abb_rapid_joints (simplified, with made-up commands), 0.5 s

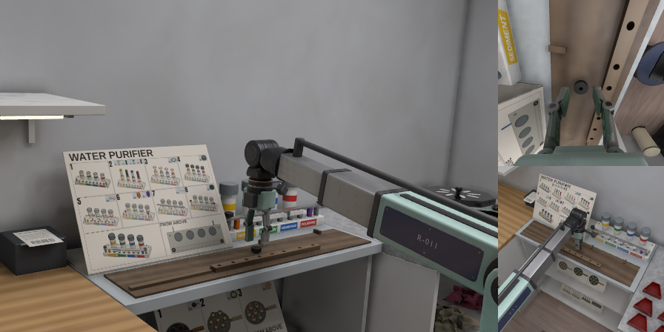R joints 2 98 138 138 0 -98 -103, 777 -31 47, 0 0 -100, -98 -18 0, 40. Torso joints 546. Base. Camera -327 943 495, 75 -64 -17, -64 -77 6
MoveAbsJ [2.4,97.7,137.5,137.5,-0.1,-97.8,-102.8], v10, fine, tool0;
g_MoveTo 40.3;
Set_torso [546.1];
Set_base [0.0,0.0,0.0];

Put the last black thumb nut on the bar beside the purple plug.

MoveAbsJ [2.4,96.1,135.7,135.7,-0.1,-96.1,-102.8], v50, fine, tool0;
Set_base [0.1,0.0,0.0];
